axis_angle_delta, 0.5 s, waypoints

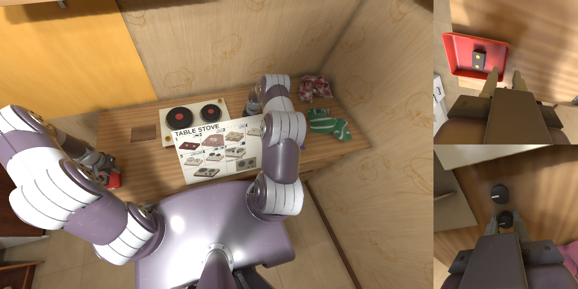R 514 -328 25, -1 1 -100, 100 0 -1, 32. L 371 395 83, 1 1 -100, 6 -100 -1, 34. Base. Camera 7 -15 829, 46 -11 -88, -23 -97 0

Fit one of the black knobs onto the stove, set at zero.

right position: 0.0 1.0 6.8; rotation: 0.31 0.95 0.04 0.2; gripper: 0.0
left position: 0.0 0.0 0.0
base: 0.0 0.0 0.0
